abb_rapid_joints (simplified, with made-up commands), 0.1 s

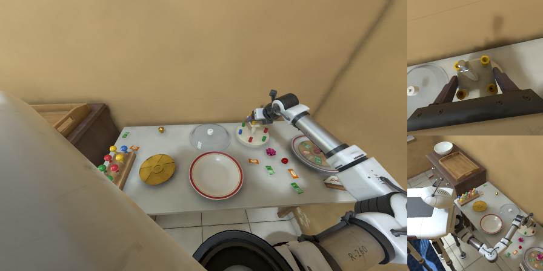R joints 45 90 -81 101 -101 61 19, 862 131 906, 51 40 -77, 62 -78 1, 79. Torso joints 536. Base. Head 34 44. Camera 238 46 1331, 60 40 -69, 56 -83 0
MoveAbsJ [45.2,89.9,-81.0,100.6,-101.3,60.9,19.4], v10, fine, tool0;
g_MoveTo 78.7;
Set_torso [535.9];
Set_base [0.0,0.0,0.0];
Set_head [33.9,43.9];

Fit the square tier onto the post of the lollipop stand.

MoveAbsJ [45.3,88.8,-82.2,101.0,-102.6,60.0,19.8], v150, fine, tool0;
g_MoveTo 68.7;
Set_base [-0.1,0.0,0.0];
